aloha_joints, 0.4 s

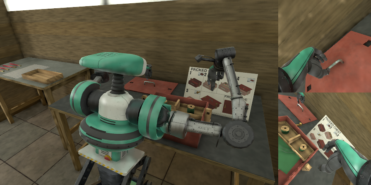R joints 147 94 -85 116 103 -97 11, 402 -379 1094, -1 -1 -100, 97 26 -1, 52, tips 15 13 124, 24 80 125, 6 81 125, -10 41 66, -21 39 59. L joints 109 27 -93 53 74 -49 27, 795 187 901, 15 0 -99, -98 10 -15, 28, tips 15 -25 125, 21 -68 126, 4 -68 125, -13 -69 122, -28 -71 109. Torso joints 146. Base. Camera -475 -456 1499, 76 45 -47, 48 -87 -6
[1.902, 0.478, -1.627, 0.929, 1.291, -0.853, 0.475, 0.29, 0.015, -0.025, 0.125, 0.021, -0.068, 0.126, 0.004, -0.068, 0.125, -0.013, -0.069, 0.122, -0.028, -0.071, 0.109, 2.557, 1.633, -1.480, 2.018, 1.790, -1.691, 0.199, 0.54, 0.015, 0.013, 0.124, 0.024, 0.080, 0.125, 0.006, 0.081, 0.125, -0.010, 0.041, 0.066, -0.021, 0.039, 0.059, 0.146, 0.000, 0.000, 0.000]

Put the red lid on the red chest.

[1.884, 0.414, -1.615, 0.825, 1.296, -0.828, 0.439, 0.29, 0.015, -0.025, 0.125, 0.021, -0.068, 0.126, 0.004, -0.068, 0.125, -0.013, -0.069, 0.122, -0.027, -0.071, 0.109, 2.557, 1.633, -1.479, 2.016, 1.791, -1.693, 0.198, 0.55, 0.015, 0.013, 0.124, 0.024, 0.080, 0.125, 0.006, 0.081, 0.125, -0.010, 0.041, 0.066, -0.021, 0.039, 0.059, 0.146, 0.000, 0.000, 0.000]
